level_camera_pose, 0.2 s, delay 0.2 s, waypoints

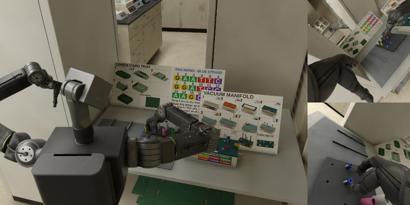R -47 899 1226, -1 100 0, -69 -1 72, 32, tips 13 17 104, 20 61 105, 5 61 105, -8 33 55, -17 33 50. L -447 606 1095, 0 100 0, -46 0 -89, 81, tips 13 10 103, 18 -89 104, 3 -90 105, -11 -90 102, -24 -88 86. Base. Camera 1780, -2 50 86, 100 4 0
R488725556499600500431499572032t500500500i500500500m500500500r500500500l500500500 L388652524500600500454500411081t500500500i500500500m500500500r500500500l500500500 B500500500

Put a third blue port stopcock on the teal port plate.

R488726556499600500431499572030t500502500i500498500m500497500r500500499l500499500 L389652524500600500454500411081
